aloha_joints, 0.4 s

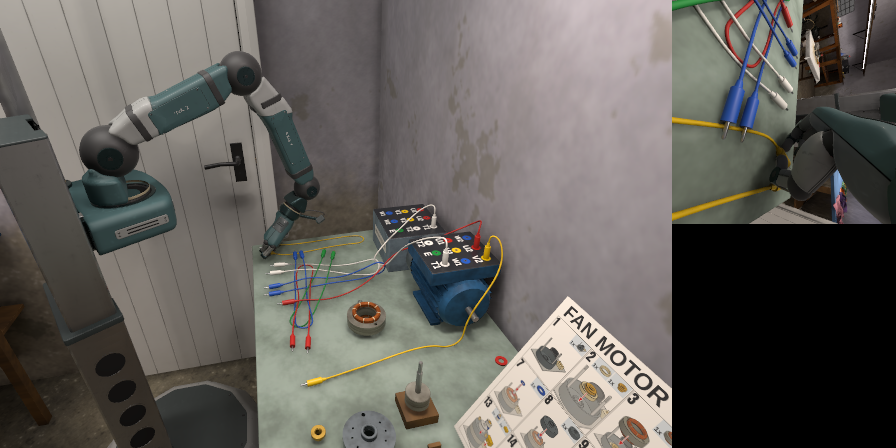R joints 14 61 101 62 134, 379 -64 1, -14 48 -87, -93 -37 -6, 1, tips 17 34 106, 19 57 107, 6 43 67. Torso joints 754. Base. Camera -112 -967 657, 56 67 -49, 75 -66 -3
[0.242, 1.060, 1.763, 1.075, 2.331, 0.01, 0.017, 0.034, 0.106, 0.019, 0.057, 0.107, 0.006, 0.043, 0.067, 0.754, 0.000, 0.000, 0.000]

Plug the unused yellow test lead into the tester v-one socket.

[0.261, 1.089, 1.729, 1.126, 2.375, 0.02, 0.018, 0.033, 0.105, 0.019, 0.056, 0.107, 0.006, 0.044, 0.069, 0.754, 0.000, 0.000, 0.000]
